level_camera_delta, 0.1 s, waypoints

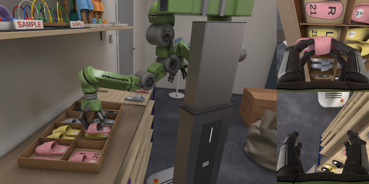R 321 411 1372, 0 100 0, -91 0 -41, 126, tips 18 -74 147, 18 74 147, -18 74 147, -18 -74 147. L -216 473 767, 0 100 1, -100 0 8, 43, tips 19 29 146, 18 -30 146, -18 -28 147, -18 29 147. Base. Camera 575, 0 36 93, 100 -1 0

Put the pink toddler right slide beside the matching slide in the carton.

R501500501 L501504490499500500485t500499500i500504499m500505498r500494499 B500500500
